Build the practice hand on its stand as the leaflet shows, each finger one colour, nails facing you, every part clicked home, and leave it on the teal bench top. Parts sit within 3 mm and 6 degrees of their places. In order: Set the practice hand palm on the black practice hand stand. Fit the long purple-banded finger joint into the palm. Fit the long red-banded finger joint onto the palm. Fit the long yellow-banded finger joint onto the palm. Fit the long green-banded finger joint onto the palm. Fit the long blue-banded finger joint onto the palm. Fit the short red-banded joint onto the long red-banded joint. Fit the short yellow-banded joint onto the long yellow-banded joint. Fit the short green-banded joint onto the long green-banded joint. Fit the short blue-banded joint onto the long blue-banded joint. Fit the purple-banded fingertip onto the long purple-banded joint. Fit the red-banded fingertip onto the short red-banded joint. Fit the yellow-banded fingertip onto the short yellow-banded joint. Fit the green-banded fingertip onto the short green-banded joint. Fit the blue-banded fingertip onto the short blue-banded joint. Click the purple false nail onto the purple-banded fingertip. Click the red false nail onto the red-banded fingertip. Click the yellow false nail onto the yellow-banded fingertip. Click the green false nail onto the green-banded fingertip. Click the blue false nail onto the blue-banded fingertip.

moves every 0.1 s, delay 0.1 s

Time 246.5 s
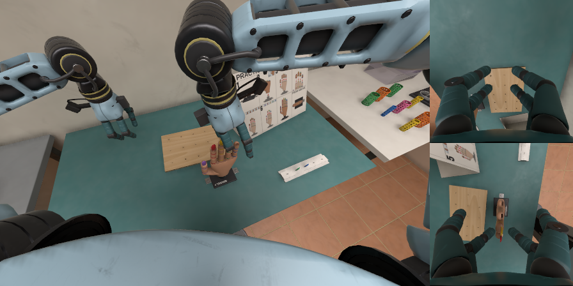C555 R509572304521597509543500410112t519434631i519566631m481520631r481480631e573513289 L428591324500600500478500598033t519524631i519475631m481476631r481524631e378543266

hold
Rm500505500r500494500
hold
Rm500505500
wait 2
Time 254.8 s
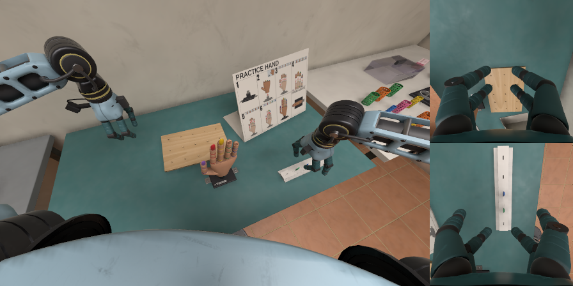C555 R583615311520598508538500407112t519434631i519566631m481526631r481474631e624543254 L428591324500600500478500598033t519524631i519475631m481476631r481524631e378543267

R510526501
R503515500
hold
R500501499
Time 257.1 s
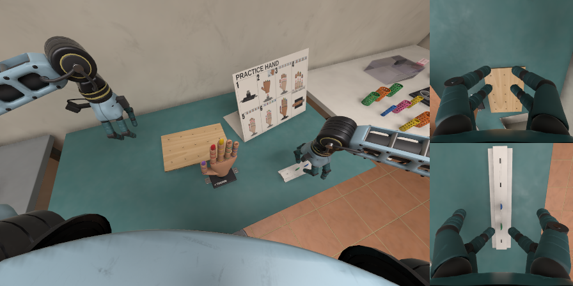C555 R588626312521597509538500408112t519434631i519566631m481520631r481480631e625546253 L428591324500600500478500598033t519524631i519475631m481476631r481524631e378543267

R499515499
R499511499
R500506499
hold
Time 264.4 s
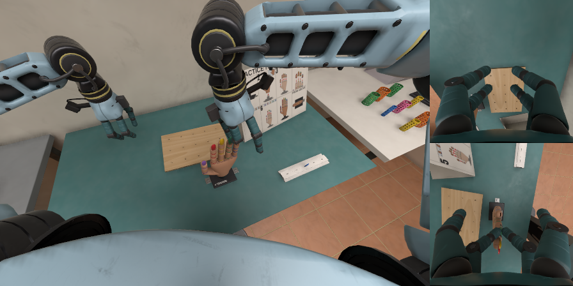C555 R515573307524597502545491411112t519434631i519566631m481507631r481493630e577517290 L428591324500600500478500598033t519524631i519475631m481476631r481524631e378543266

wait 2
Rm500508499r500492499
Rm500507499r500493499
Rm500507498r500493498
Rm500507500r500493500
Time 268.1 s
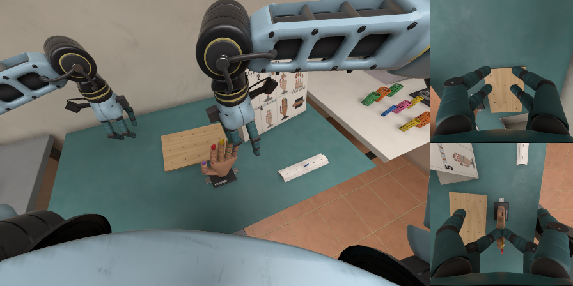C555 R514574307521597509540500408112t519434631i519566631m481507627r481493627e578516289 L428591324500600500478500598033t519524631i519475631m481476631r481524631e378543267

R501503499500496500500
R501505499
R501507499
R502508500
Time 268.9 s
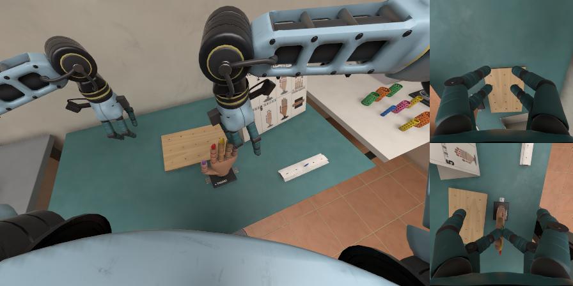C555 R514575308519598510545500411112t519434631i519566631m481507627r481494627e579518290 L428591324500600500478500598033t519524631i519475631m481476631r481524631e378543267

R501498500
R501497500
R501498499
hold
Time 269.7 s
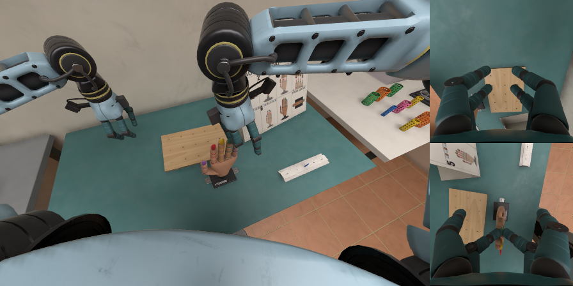C555 R514574307520597510545500411112t519434631i519566631m481510627r481491627e579517290 L428591324500600500478500598033t519524631i519475631m481476631r481524631e378543266

Rm500511501r500489501
Rm500508504r500492504
Rm500503503r500496503
Rm500500503r500499503
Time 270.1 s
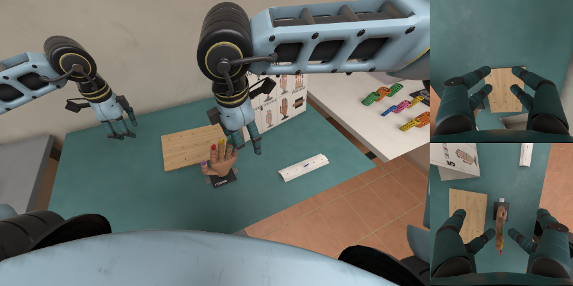C555 R514574307520597510545500411112t519434631i519566631m481520628r481481628e579517290 L428591324500600500478500598033t519524631i519475631m481476631r481524631e378543266

Rm500500502r500500502
Rm500500502
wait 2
R502489499
R504480499
R514480500
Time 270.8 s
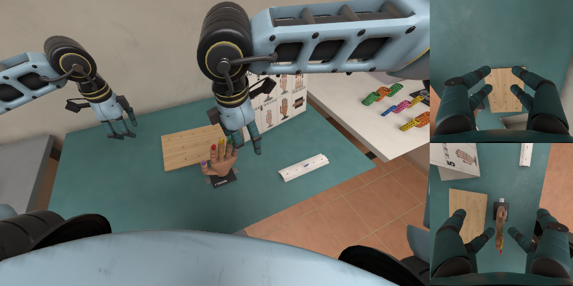C555 R514573307520597510545500411112t519434631i519566631m481520631r481480631e579517289 L428591324500600500478500598033t519524631i519475631m481476631r481524631e378543266

R527490501
R545508503500501500500e539507487
R559524504e550516482
R567536505500502500500e555523477
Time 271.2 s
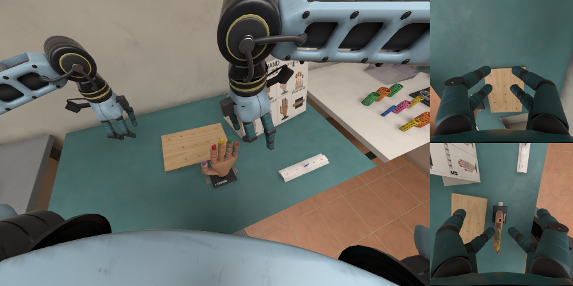C555 R522570308520598510545500411112t519434631i519566631m481520631r481480631e587517286 L428591324500600500478500598033t519524631i519475631m481476631r481524631e379543267

R569541505
R570543504500502499500
R570543504500502499500
R571544504500502499500
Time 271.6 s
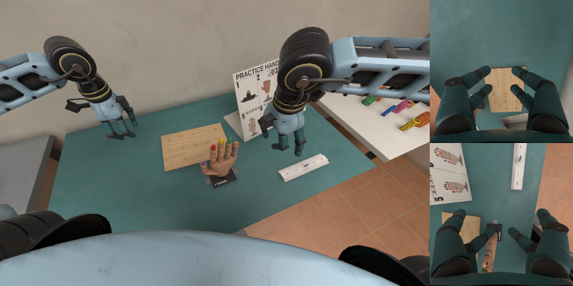C555 R546583311519598510543500410112t519434631i519566631m481520631r481480631e606526277 L428591324500600500478500598033t519524631i519475631m481476631r481524631e378543266

R571544505500502499500
R571544505
R570544505501502499500e524524457
R567544504
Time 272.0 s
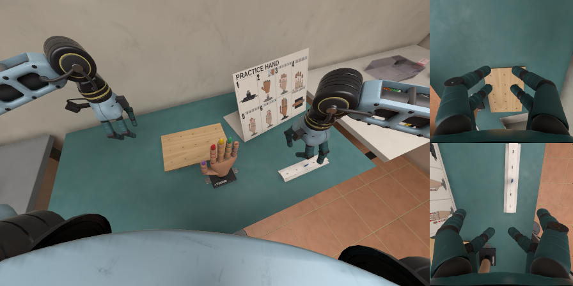C555 R571599313519598508541500409112t519434631i519566631m481520631r481480631e621538262 L428591324500600500478500598033t519524631i519475631m481476631r481524631e378543266

R562543504
R551542503500501498500
R538539502
R522533501501501499500
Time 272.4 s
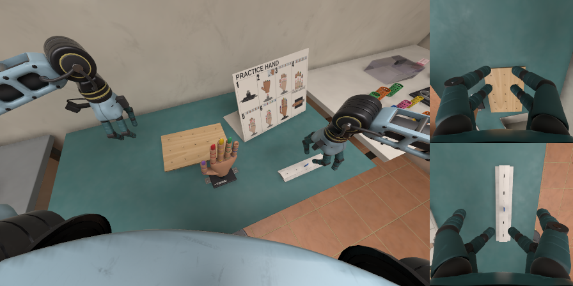C555 R593615315520598508539500408112t519434631i519566631m481520631r481480631e626545250 L428591324500600500478500598033t519524631i519475631m481476631r481524631e378543267

R510526500
R503515500
R500507499
hold
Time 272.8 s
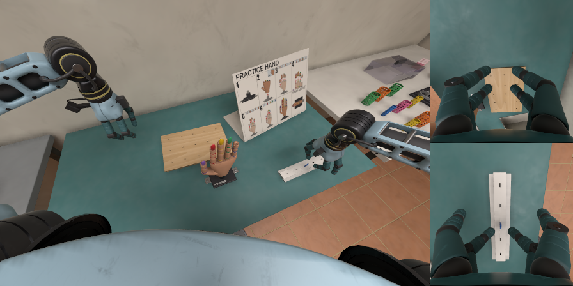C555 R598625316520598508538500408112t519434631i519566631m481520631r481480631e626548249 L428591324500600500478500598033t519524631i519475631m481476631r481524631e378543267

hold
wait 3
R499499500
hold
hold
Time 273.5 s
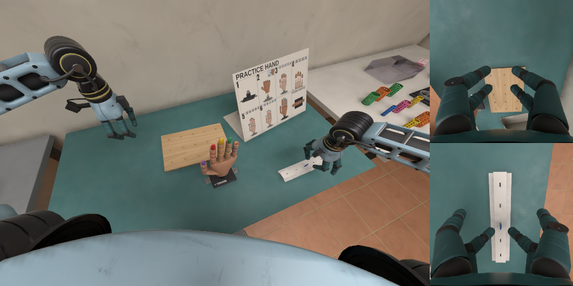C555 R598625316521597509539500408112t519434631i519566631m481520631r481480631e626548249 L428591324500600500478500598033t519524631i519475631m481476631r481524631e378543267

hold
R500506499
R500513499
R499515499
R500512499
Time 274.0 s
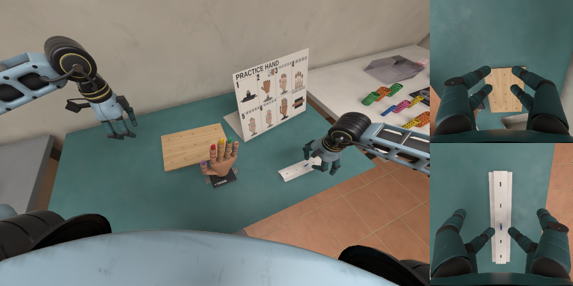C555 R598627316521597509539500408112t519434631i519566631m481520631r481480631e626548250 L428591324500600500478500598033t519524631i519475631m481476631r481524631e378543267

R500507500
R500503499
hold
hold
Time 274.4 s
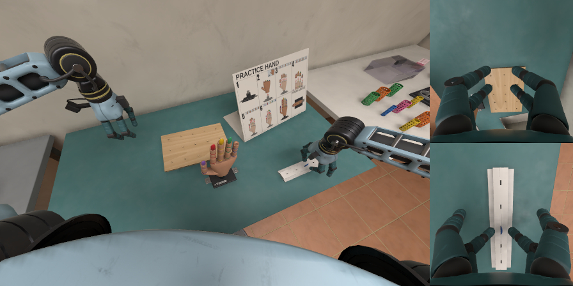C555 R598631316521597509538500408112t519434631i519566631m481520631r481480631e626549251 L428591324500600500478500598033t519524631i519475631m481476631r481524631e378543267

hold
Rm500492500r500508500
Rm500491500r500508501
Rm500491500r500508501
Rm500493500r500507500
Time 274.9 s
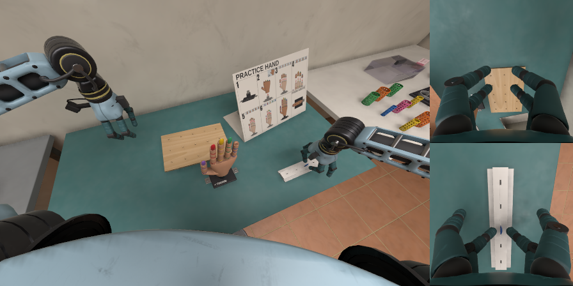C555 R598630316521597509539500408112t519434631i519566631m481515631r481485631e626549251 L428591324500600500478500598033t519524631i519475631m481476631r481524631e378543267

Rm500496500
hold
hold
Rm500498499r500502499
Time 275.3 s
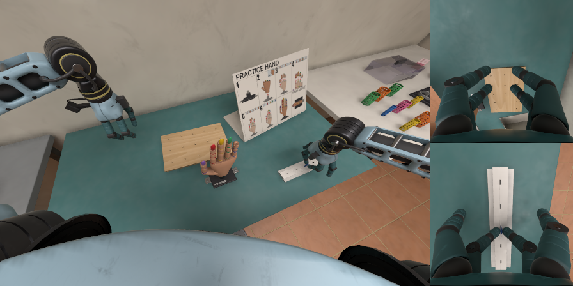C555 R598630316521597509539500408112t519434631i519566631m481509631r481491631e626549251 L428591324500600500478500598033t519524631i519475631m481476631r481524631e378543267

Rm500497499r500503499
Rm500496498r500504499
Rr500504499
Rm500495498r500505499
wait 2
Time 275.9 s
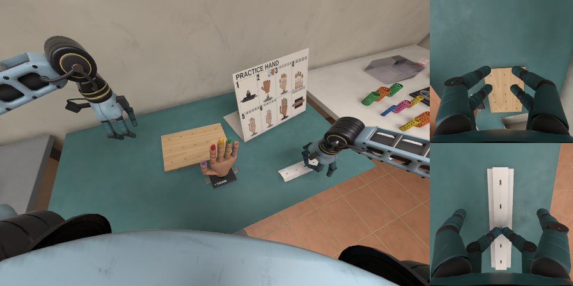C555 R598630316521597509539500408112t519434631i519566631m481508631r481492631e626549251 L428591324500600500478500598033t519524631i519475631m481476631r481524631e378543267

R500498499
R500496499
R500493499
R500493499
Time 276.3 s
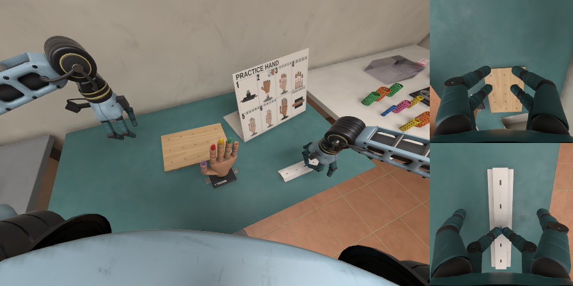C555 R598630316521597509539500408112t519434631i519566631m481508631r481492632e626549251 L428591324500600500478500598033t519524631i519475631m481476631r481524631e378543267

R500495500
hold
hold
R500499499
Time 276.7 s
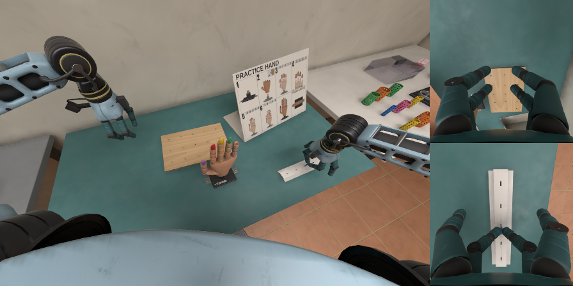C555 R598628316521597509539500408112t519434631i519566631m481508631r481492632e626549250 L428591324500600500478500598033t519524631i519475631m481476631r481524631e378543267

hold
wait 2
R499489499
R496476499
R485461497
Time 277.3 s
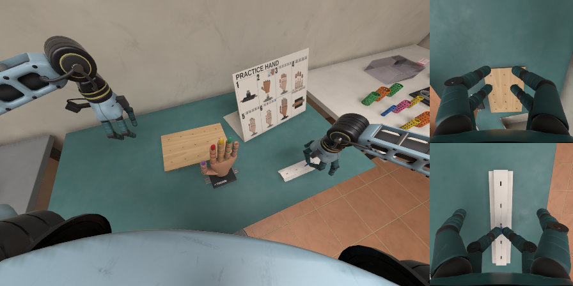C555 R598626316521597509539500408112t519434631i519566631m481508631r481492632e626548250 L428591324500600500478500598033t519524631i519475631m481476631r481524631e378543266

R470453496e497486508
R454451495e493481520
R443453494
R437455493
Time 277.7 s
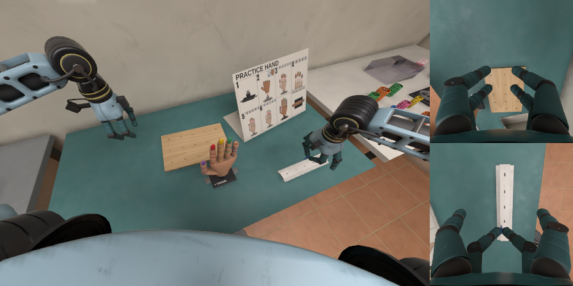C555 R587610315521597509539501408112t519434631i519566631m481508631r481492632e625545252 L428591324500600500478500598033t519524631i519475631m481476631r481524631e378543267

R435456492
R434457492
R433458492e466469544
R433458492e461467542
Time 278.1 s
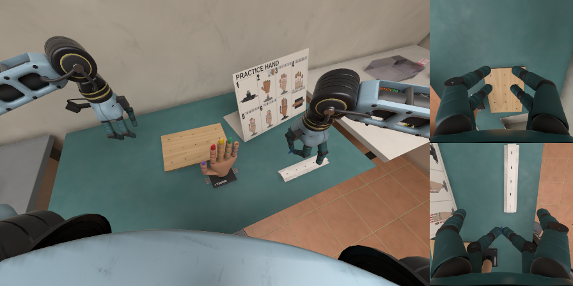C555 R564595312521597509539501408112t519434631i519566631m481508631r481492632e619536265 L428591324500600500478500598033t519524631i519475631m481476631r481524631e378543267

R434458492e456467538
R435459491e453470534
R437461491e451472529
R443466492
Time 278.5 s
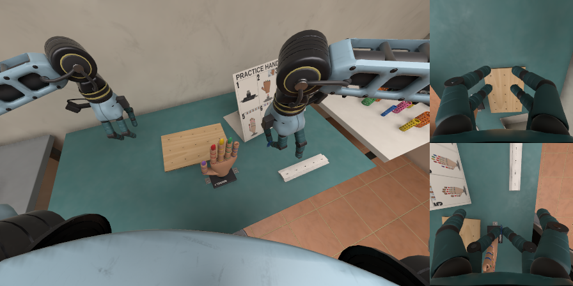C555 R541580309522597509538500408112t519434631i519566631m481508631r481492632e604525278 L428591324500600500478500598033t519524631i519475631m481476631r481524631e378543266

R450473493
R460486494
R469497496
R482508497
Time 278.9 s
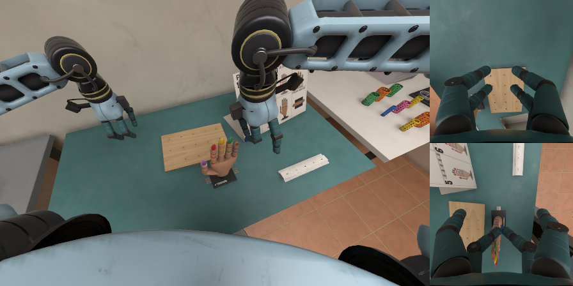C555 R524572307522597509538500408112t519434631i519566631m481508631r481492632e588517286 L428591324500600500478500598033t519524631i519475631m481476631r481524631e379543266

R492514498
R499512498
hold
R501501499
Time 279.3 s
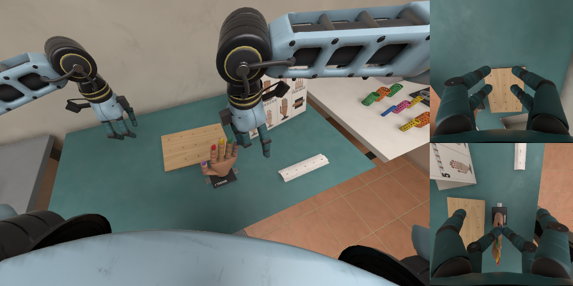C555 R521576307521597509538500408112t519434631i519566631m481508631r481492632e584518288 L428591324500600500478500598033t519524631i519475631m481476631r481524631e378543266

hold
hold
R499500502500494500500
R499500505500488500500
R499501505500489500500
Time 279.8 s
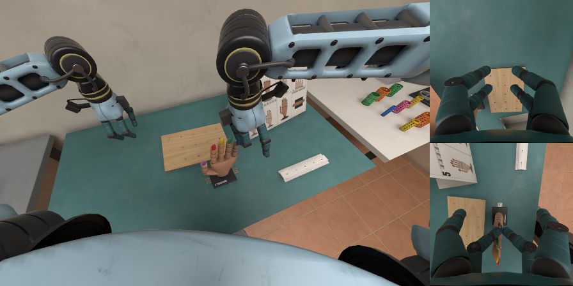C555 R520576308521597509542500409112t519434631i519566631m481508631r481492632e584518288 L428591324500600500478500598033t519524631i519475631m481476631r481524631e378543266

R499502504
R500502501
R500503500
R501503499
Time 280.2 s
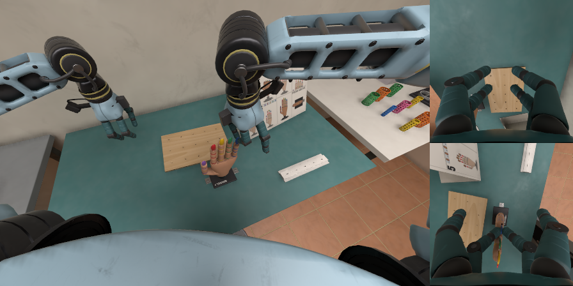C555 R520576309520597511549500413112t519434631i519566631m481508631r481492632e584519289 L428591324500600500478500598033t519524631i519475631m481476631r481524631e378543266

R501504499
R501504498
R501503498
hold
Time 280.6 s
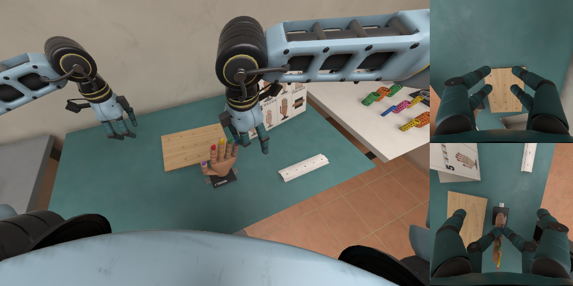C555 R520578309520597511548500413112t519434631i519566631m481508631r481492632e584520289 L428591324500600500478500598033t519524631i519475631m481476631r481524631e378543266

hold
R501500499
hold
hold
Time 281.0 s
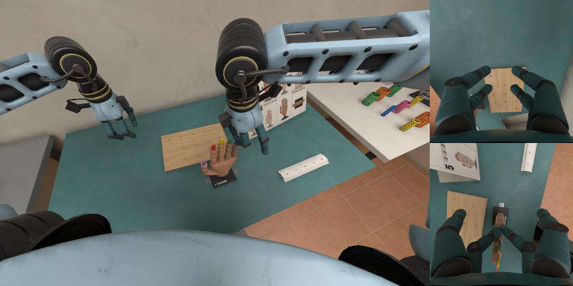C555 R520578309520597511548500413112t519434631i519566631m481508631r481492632e584520289 L428591324500600500478500598033t519524631i519475631m481476631r481524631e378543266

hold
hold
R502500499
hold
hold
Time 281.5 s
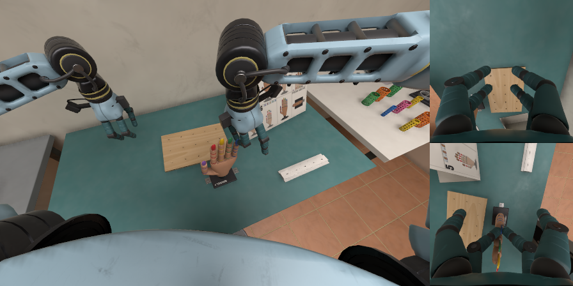C555 R520578309520597511549500413112t519434631i519566631m481508631r481492632e584520289 L428591324500600500478500598033t519524631i519475631m481476631r481524631e378543266

hold
Rm500507500r500493500
Rm500508499r500492499
hold
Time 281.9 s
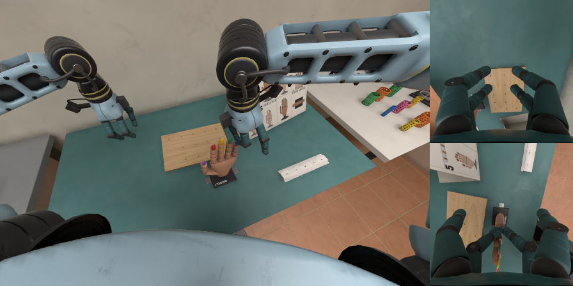C555 R520578309520597511549500413112t519434631i519566631m481511631r481490632e584520289 L428591324500600500478500598033t519524631i519475631m481476631r481524631e378543266

Rm500505500r500495500
Rm500501500r500498500
Rm500500501
hold
Rr500501500
Rm500499500
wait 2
R501500498500506500500
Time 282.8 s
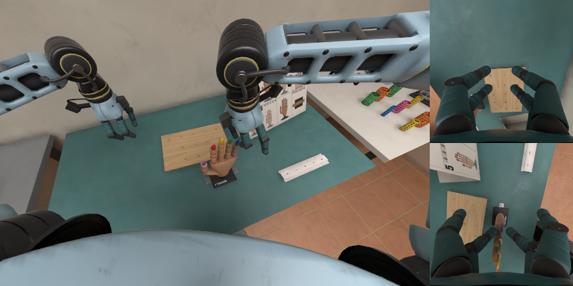C555 R520578309520597511548500413112t519434631i519566631m481516631r481485631e584520289 L428591324500600500478500598033t519524631i519475631m481476631r481524631e378543266

R501500497500512500500
R500500498500511500500
hold
R501500499500502500500
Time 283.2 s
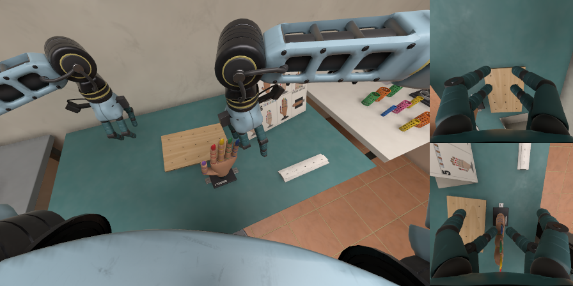C555 R520579309521597509540500408112t519434631i519566631m481515631r481485631e583520289 L428591324500600500478500598033t519524631i519475631m481476631r481524631e378543266

hold
hold
Rm500493500r500509499
Rm500483493r500517493
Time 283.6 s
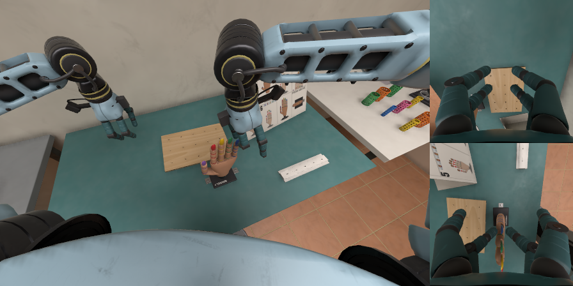C555 R520579309521597508538500407112t519434631i519566631m481515631r481485631e583520289 L428591324500600500478500598033t519524631i519475631m481476631r481524631e378543266

Rm500484493r500516493
Rm500485492r500513493
Rm500484491r500516491
hold
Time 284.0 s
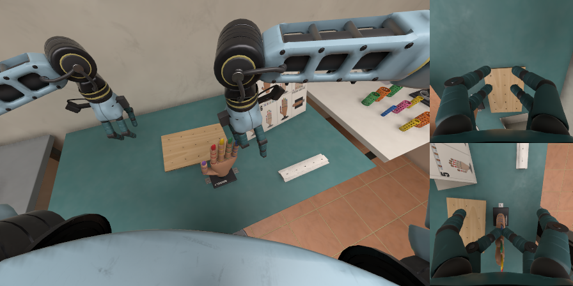C555 R520579309521597508538500407112t519434631i519566631m481508629r481493629e583520289 L428591324500600500478500598033t519524631i519475631m481476631r481524631e378543266

hold
Rm500485492
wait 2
R501502499
R501504500
R501506500
R501507500
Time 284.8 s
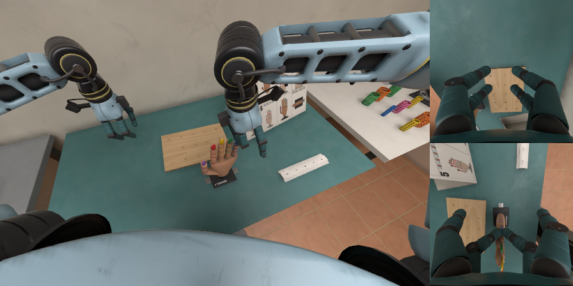C555 R520579309521597508538500407112t519434631i519566631m481508629r481494628e583520290 L428591324500600500478500598033t519524631i519475631m481476631r481524631e378543267

R501508499
R502508500
hold
R502506500
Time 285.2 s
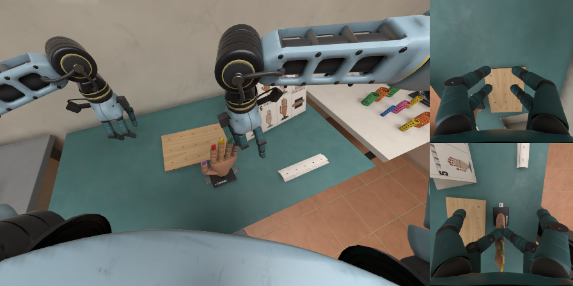C555 R520580310520598508538500408112t519434631i519566631m481508628r481495628e583521290 L428591324500600500478500598033t519524631i519475631m481476631r481524631e378543267

R501501500r500514493
R501497499
R501497499
hold
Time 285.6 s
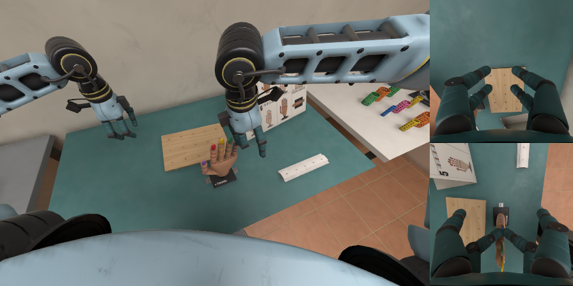C555 R520580309521598508538500407112t519434631i519566631m481508628r481494628e583521290 L428591324500600500478500598033t519524631i519475631m481476631r481524631e378543267

hold
hold
Rm500507498r500491500
Rr500493498
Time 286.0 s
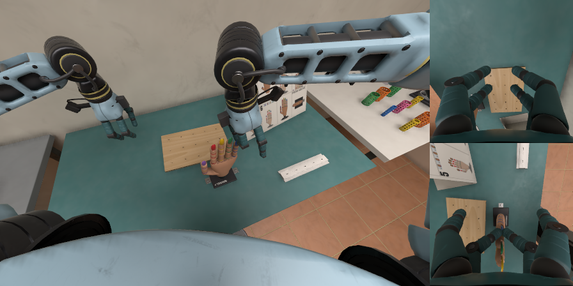C555 R520579309521597508538500407112t519434631i519566631m481508629r481494628e583520290 L428591324500600500478500598033t519524631i519475631m481476631r481524631e378543266

Rm500507498r500493498
Rm500511501r500489501
Rm500507503r500491503
Rm500504503r500494503
